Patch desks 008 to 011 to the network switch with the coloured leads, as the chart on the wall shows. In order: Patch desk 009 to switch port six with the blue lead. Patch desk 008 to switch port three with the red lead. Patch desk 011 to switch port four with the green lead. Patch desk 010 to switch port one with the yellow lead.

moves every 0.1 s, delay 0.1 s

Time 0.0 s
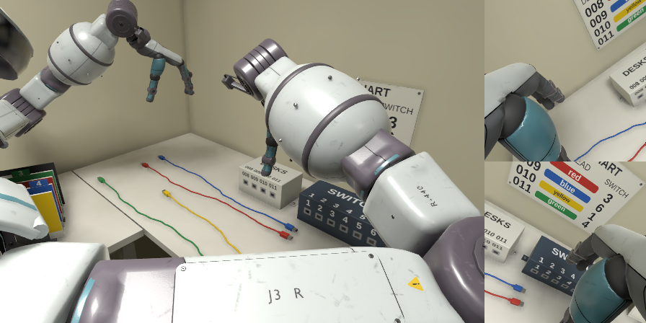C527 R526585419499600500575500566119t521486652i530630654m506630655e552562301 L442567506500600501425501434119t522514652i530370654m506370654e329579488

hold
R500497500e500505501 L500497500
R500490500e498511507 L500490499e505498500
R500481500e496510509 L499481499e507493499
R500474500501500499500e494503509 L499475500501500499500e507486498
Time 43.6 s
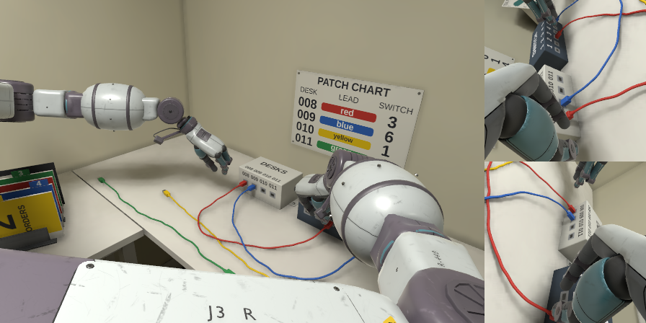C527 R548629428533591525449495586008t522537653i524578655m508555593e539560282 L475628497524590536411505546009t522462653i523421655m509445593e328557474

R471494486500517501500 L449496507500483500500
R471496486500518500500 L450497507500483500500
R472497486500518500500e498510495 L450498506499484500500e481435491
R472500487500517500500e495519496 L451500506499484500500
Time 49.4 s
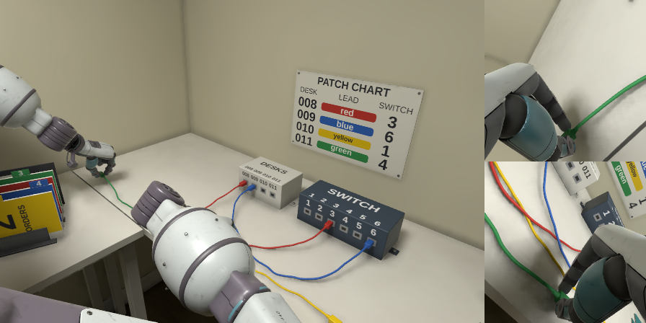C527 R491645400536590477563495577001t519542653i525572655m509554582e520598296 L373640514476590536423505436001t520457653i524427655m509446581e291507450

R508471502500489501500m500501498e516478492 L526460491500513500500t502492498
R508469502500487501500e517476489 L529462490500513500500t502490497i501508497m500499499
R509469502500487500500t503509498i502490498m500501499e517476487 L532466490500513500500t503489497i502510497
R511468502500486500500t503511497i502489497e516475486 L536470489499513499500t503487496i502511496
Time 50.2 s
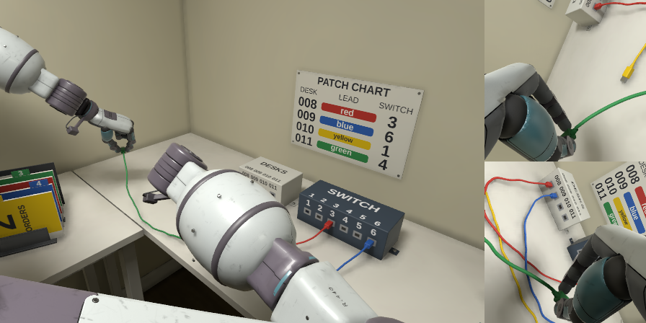C527 R500620402542590491531495595001t520542653i525571655m509555579e533578285 L402613504491590542405505469001t520457653i524427654m509444579e297492450

R523478507500487501500i503483494e511476479 L546483486499513499500
R525480507500487501500 L545484486499514500500t502493498i501507498
R525481507500486501500 L545484486500514500500t502494498
R527482507500486501500 L546485486500513499500t502492497i502509497
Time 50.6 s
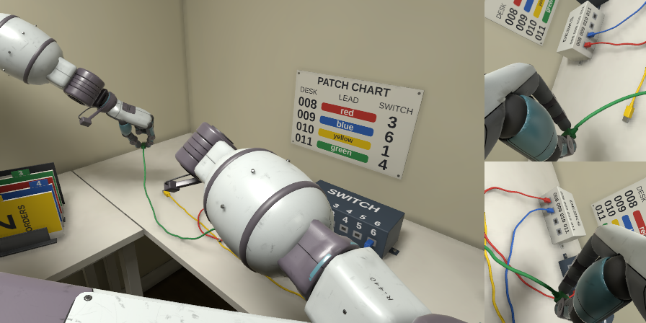C527 R510610405543590499511495599001t519542653i525571655m509555579e537568277 L422605497499590543401504488001t520457653i524426655m509444579e307490456

R527481507501486501500 L546485486500513499500t502493498i501507498
R527483507501486501500 L545489485500513499500t502492498i501508498
R528486507500487500500e506479485 L545493483499513499500t502490497i501509497e533494517
R528491506500488500500 L543498483499513500500t502488497i501511497e533498517
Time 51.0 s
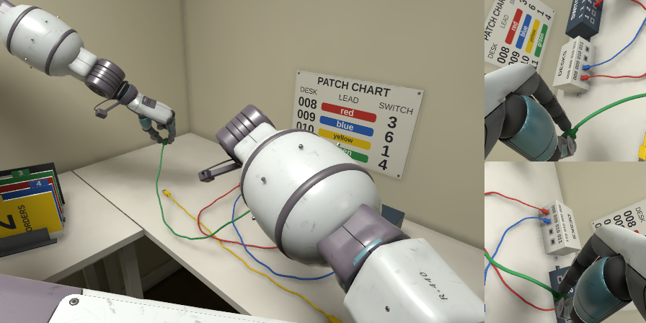C527 R521602408542590509490495599001t519542653i525571655m509555579e540559270 L442600490507590542400505507001t521457653i524426655m509444579e320488463

R527495505500488501500t505518495 L540502484500512500500t502486496i502512496
R526500504500488501500 L538504484500511499500t502485495i502514495
R526501505501489500500 L537503484500511499500t503485495i503515495
R525506504501489500500 L536504484499511499500i502515495
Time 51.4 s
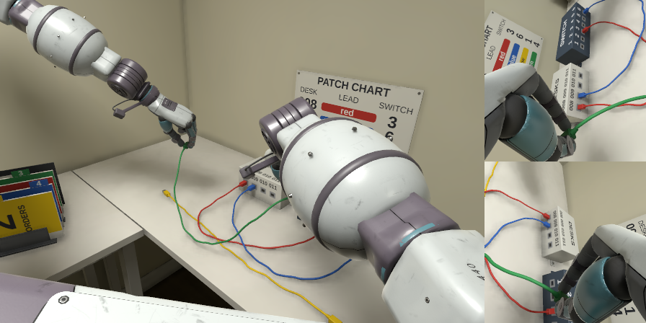C527 R532600411540590516473495596001t519542654i525571655m509555579e541555266 L459601482514590540403504525000t520456653i524427654m509444579e334489470

R525509503500489501500 L537505484499511499500
R527510504500488501500 L539505483500512499500
R527513505500487500500 L541506483500512499500
R526516507500487500500 L543507482500513499500
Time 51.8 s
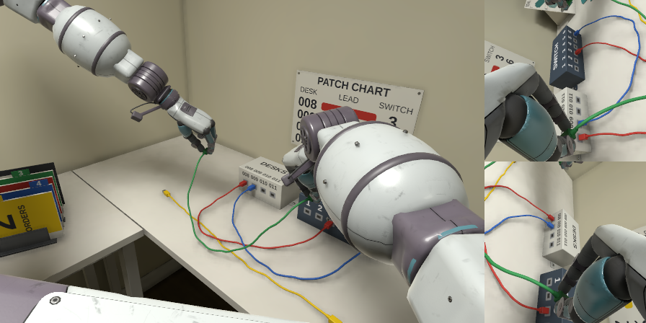C527 R543604412536591522457495590001t519542654i525571655m509555579e541554266 L476603474521591537409504540000t520456653i524427654m509444579e353486474

R524519508500487500500 L544511485500513499500
R523522509500486500500e497512514 L544515488500513500500
R521525510500486500500e496515517 L543521493499514500500
R520523511501487500500 L543525497499514499500
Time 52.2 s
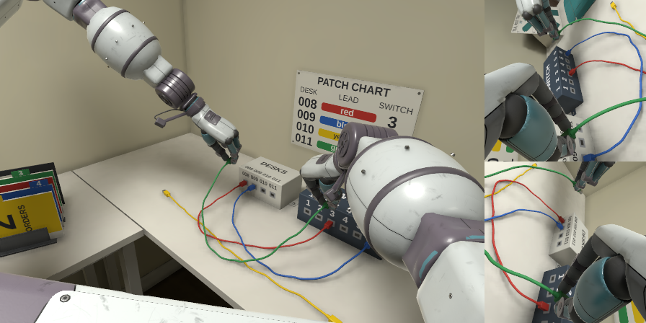C527 R553613416531591529440495579001t519542654i525571655m509555579e540559272 L494608467527591532418504557000t520456653i524427654m509444579e380482473

R517523509500489500500 L538528500500513499500
R513517508500490499500t506518494 L532526502500511499500
R509510506500493499500 L525518502500508499500
R505508503500496499500t505516495i501485495 L515513501500505500500
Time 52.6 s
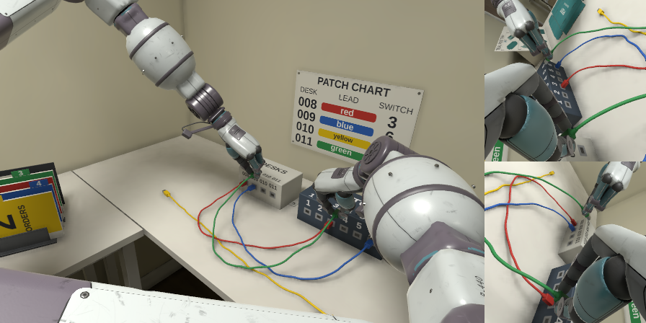C527 R560621420525590534427494568001t520542653i525571655m509555579e538566280 L511619466533591526429505571000t520456653i524427654m509444579e403487471

R502504501500498499500t505514496i501486495 L507506500500503500500t503487497i502512496
R501501500t505509497i501491497m500501499 L503502500t503492498i501507498
Rt504508498i501492498 Lt503494498i501506498
hold
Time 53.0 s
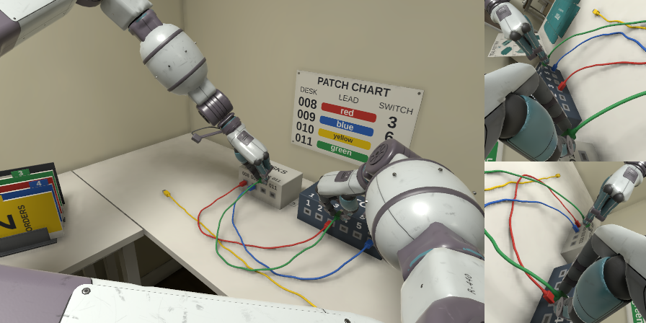C527 R561623420525590535426495567002t522541653i524572655m509556578e537567281 L514621466534591525432505573001t520457653i524427655m509444579e407488470

hold
R500500500t501509498i501491497
R500501500
R500504500500499500500 L500504500
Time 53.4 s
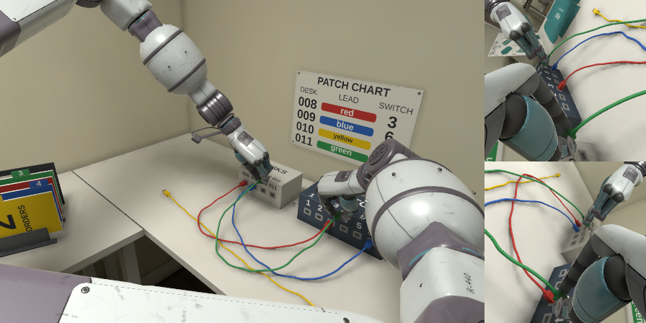C527 R561623420525590535426495567003t522541654i524572656m509556578e537567281 L514622467534591525432505573002t521457653i524427654m509444579e406488470

R501510501 L500510500500499500500
R502518502499498501500 L501519501499498500500
R502524503499497501500e496509510 L503525502498498500500
R502526504499497501500e496509511 L504529503498498500500
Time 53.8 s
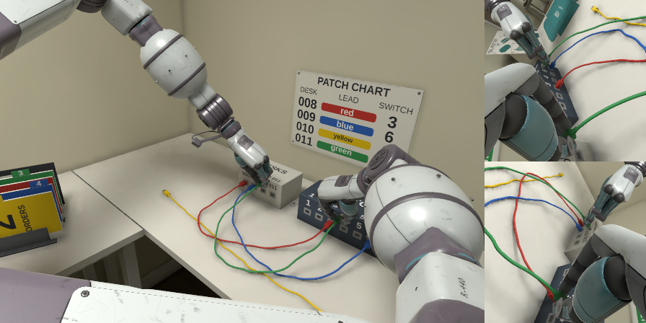C527 R562628421524591535424495565003t521541654i524571655m509556578e536570284 L514627467533591525431506572002t521457653i524427654m509444579e407495472

R503525504499498500500e495510511 L504527503499497500500
R504521504e495510511 L504522503
R504514505500499500500e496507510 L504515504t501491498i501508498
R503509503e497504508 L503509503t501493498i501506498
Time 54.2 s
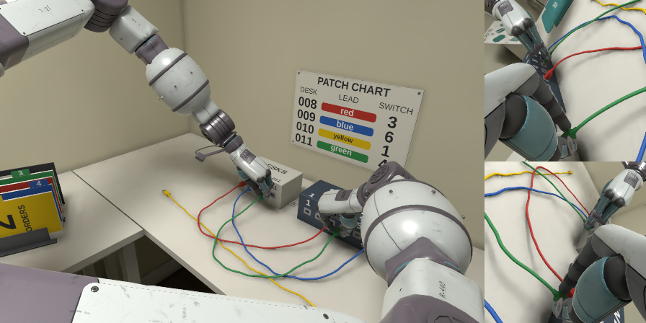C527 R563638423522591535422495563003t521541654i524572655m509556578e534574289 L516638468532592524429506570002t521457653i524427654m509444579e409504475

R503506502 L502506502499500500500
hold
hold
Rt500510497
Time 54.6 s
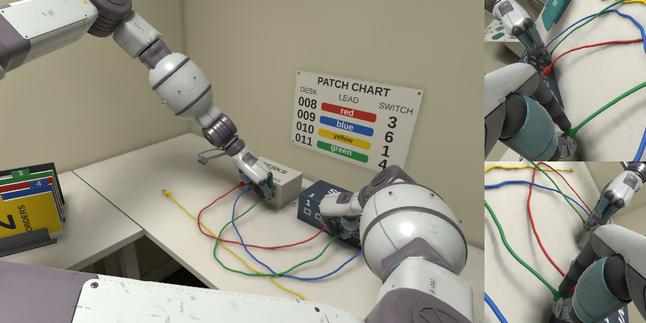C527 R564640423522591535422495562003t521541654i524572655m509556578e534574290 L517640469532592523429507570002t520457653i524427654m509444579e410505474

R500500500
hold
R500501500501502500500
R500500500502503500500 L501500500
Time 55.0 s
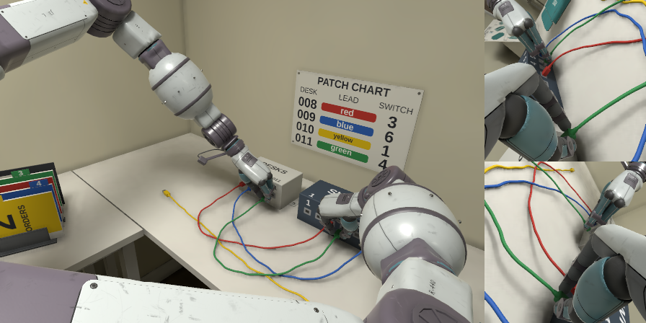C527 R564640423522591535422495563002t520542653i524572655m509556578e534575289 L517640469532592524429507570002t520457653i524427654m509444579e410505474

R499500500502503500500
R499500501501503500500
R500500500501502500500
hold
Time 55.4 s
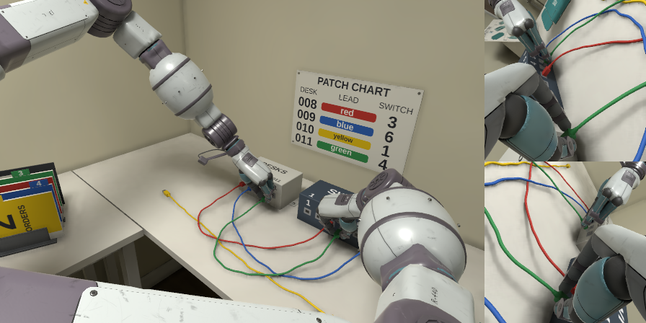C527 R564641424524590535425494566002t520542653i524572655m509556578e534575287 L517640469532592524429507570002t520457653i524427654m509444579e410505474

hold
hold
R500500500500502501500
R500500499501504502500
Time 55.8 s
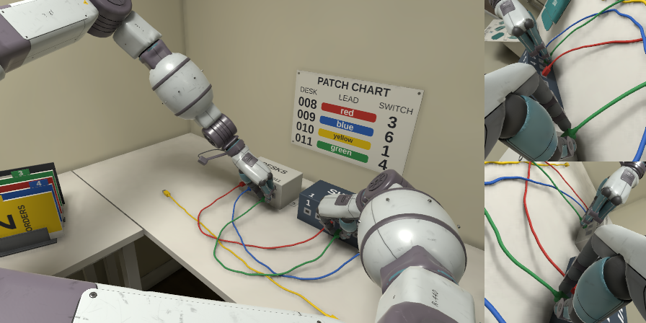C527 R564640424524590536426493567002t520542653i524572655m509556578e534576287 L517640469532592524429507570002t520457653i524427654m509444579e410505474

R501500499502505503500
R501500499502505503500
R500500500501503502500
hold
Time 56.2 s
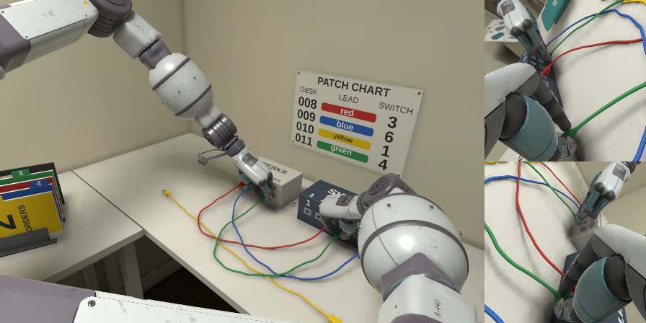C527 R564640423523590536431489571002t520542653i524572655m509556578e533577285 L517640469532592524429507570002t520457653i524427654m509444579e410505474

R500500500
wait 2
R500500501
R501500501500501500500 L501500501501499499500
R502500503 L502500502
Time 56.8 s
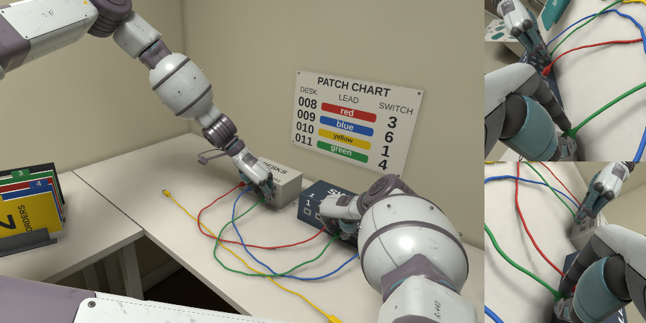C527 R564640423523590536431489572002t519542653i524572655m509556578e533577285 L518640469532591524428507569002t520457653i524427654m509444579e409506475

R502500504500501500500 L503500503
R503499504 L504499503
R504500503 L504500503
R503500503 L504500503
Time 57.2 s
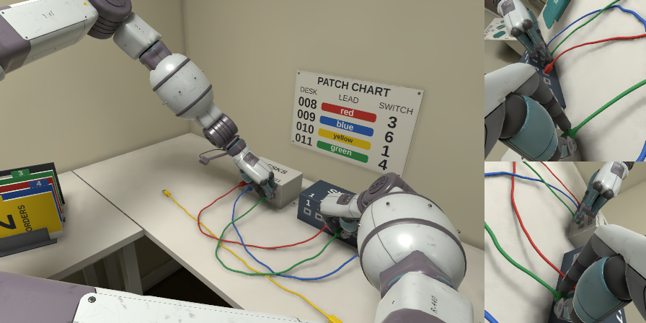C527 R566640425523590536432489572002t519542653i524572655m509556578e533577287 L519640470533591525428507569002t520457653i524427654m509444579e411506475

R502500502 L503500503
R502500501t503510498i502490497 Li501507498
Rt503511497i502489496 L501500502t501491498i501509498
Rt503513497i502487496 Lt501489498i502511497
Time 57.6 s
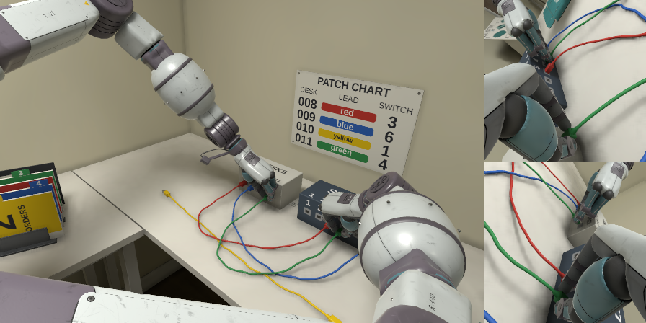C527 R566640425523590536432489572002t520542654i525571655m509556578e533577288 L519640471533591524428507569001t521457653i524427654m509444579e412506474

Rt503515495i502486495 Lt501488497i502512496
R501501501t503518494i503484494 Lt501485496i502514495
R502501502i503483494 L502501503t501484495i502515495
R503502504 L504501504
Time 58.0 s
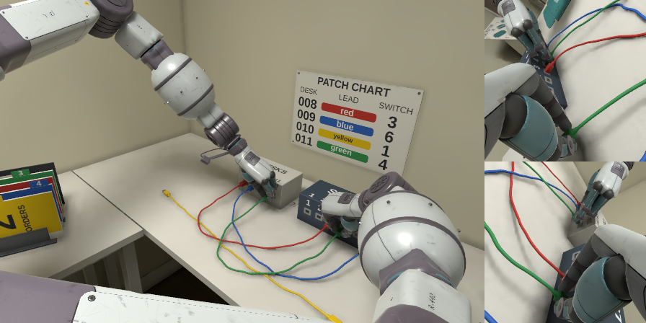C527 R566640426523590536432489572001t520542653i525571655m509556578e533577288 L519640471533591524428507569001t521457653i525427654m509444579e412506474

R504502505 L505502505
R504502505 L505502505
R503502504 L504502504
R503502503
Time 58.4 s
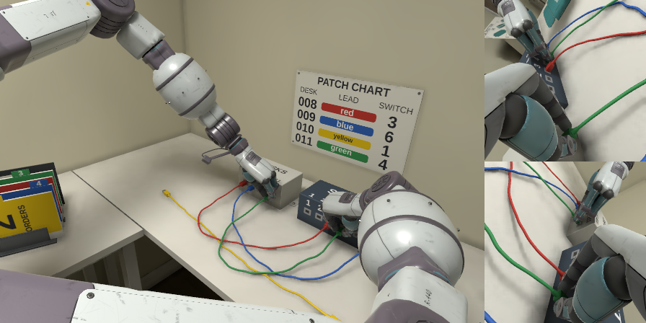C527 R567640427523590536432489572001t521542653i525571655m509556578e533577290 L520640471532591524428507569000t521457653i525427654m509444579e413506473

hold
hold
R505503506t502521493i502479492m500499501 L506503506t501481494i502518493
R507503508t503529489i504471487 L508503509t502473490i504526489
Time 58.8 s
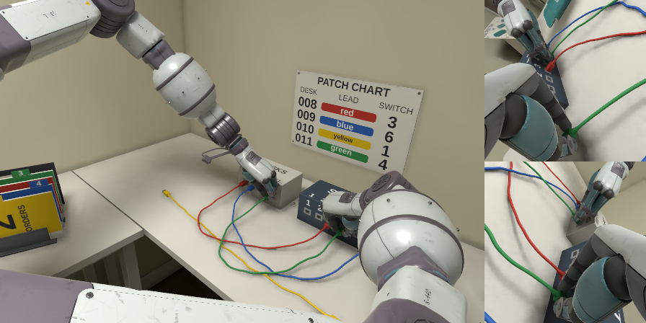C527 R567640427523590536432489572001t521542653i525571655m509556578e532577291 L521640472533591524428507569000t522457653i525427654m509444579e414506473

R509504510t504530488i505470486e499497513 L510504511t502472489i505527488
R509504510 L509505510t502470488i505527488
R509504510t503531488 L509504510t502470488
R508504508 L507505509
